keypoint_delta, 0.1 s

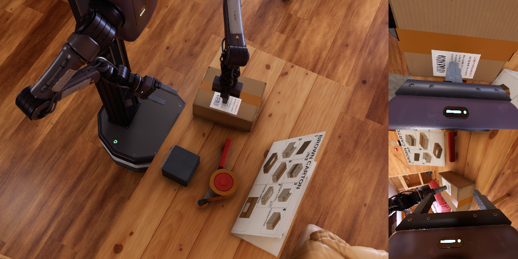R -99 1444 808, 85 50 -16, -49 87 9, 99. L 130 1504 829, -2 100 -7, 95 0 -31, 0. Base. Camera 1624, 0 91 42, 100 0 0

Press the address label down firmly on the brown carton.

R500500500 L500502500 B500500500
